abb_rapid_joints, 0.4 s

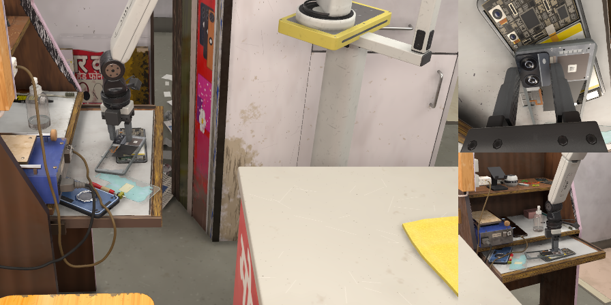R joints 41 76 79 -4 29 -66, 466 -315 25, -7 2 -100, -47 88 5, 30. Camera 1336 716 798, -67 -53 -52, -65 76 5
MoveAbsJ [40.9,75.6,78.9,-3.7,29.3,-65.8], vmax, fine, tool0;
g_MoveTo 30.1;

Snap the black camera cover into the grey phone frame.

MoveAbsJ [42.0,73.0,81.6,-2.9,28.3,-71.4], vmax, fine, tool0;
g_MoveTo 25.7;
